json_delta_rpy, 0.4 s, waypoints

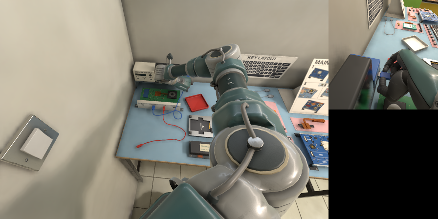R 490 -562 84, 29 -43 -86, -81 -58 2, 4, tips 16 34 107, 18 60 108, 6 45 63, -10 43 56, -22 42 51. Base. Head -42 55. Camera 105 -52 719, 42 -38 -82, -67 -74 0

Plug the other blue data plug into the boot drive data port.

{"arm": {"position": {"x": 6.2, "y": -7.8, "z": 1.1}, "rotation": {"roll": -0.2, "pitch": -0.2, "yaw": -1.7}, "grip": 0.00, "thumb": {"thumb_x": 4.7, "thumb_y": 25.3, "thumb_z": -17.5}, "index": {"index_x": 6.4, "index_y": -24.1, "index_z": -17.5}, "middle": {"middle_x": 0.0, "middle_y": 0.0, "middle_z": -0.1}, "ring": {"ring_x": -0.1, "ring_y": -0.3, "ring_z": -0.4}, "little": {"little_x": 0.4, "little_y": 0.1, "little_z": 0.2}}, "base": {"forward": 0.1, "left": -0.1, "turn_left": 0.0}}
